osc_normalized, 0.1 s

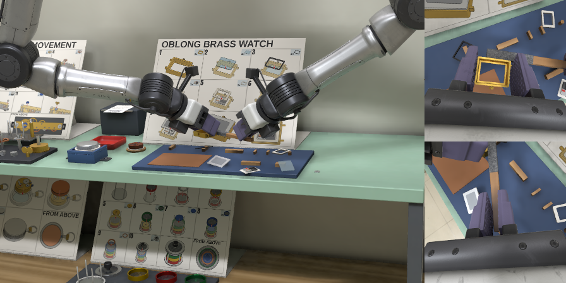R 242 -90 937, 39 71 -58, 88 -48 1, 11. L 280 17 937, 70 -41 -59, -51 -86 0, 45. Base. Camera -1285 -562 1331, 91 33 -25, 33 -94 -5

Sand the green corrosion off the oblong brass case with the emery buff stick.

[0.045, 0.086, -0.001, 0.000, 0.000, 0.000, 1.00, 0.000, 0.000, 0.000, 0.000, 0.000, 0.000, 0.26, 0.000, 0.000, 0.000]
